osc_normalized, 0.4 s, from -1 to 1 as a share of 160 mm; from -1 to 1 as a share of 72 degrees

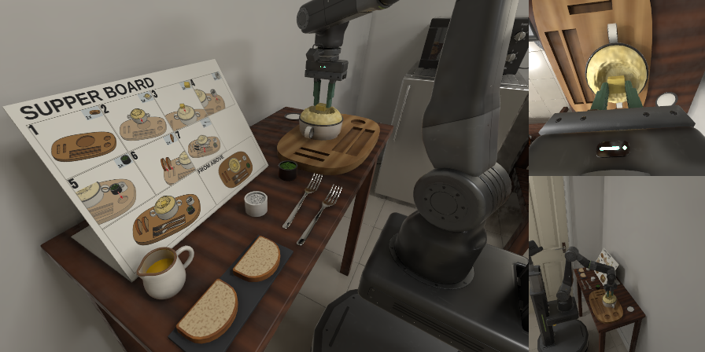R 446 -215 120, 0 0 -100, 100 4 0, 29. Base. Camera 122 530 365, 50 -67 -54, -81 -59 -2

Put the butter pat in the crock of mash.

[-0.003, 0.000, -0.059, 0.000, 0.000, 0.000, 0.53, 0.000, 0.000, 0.000]
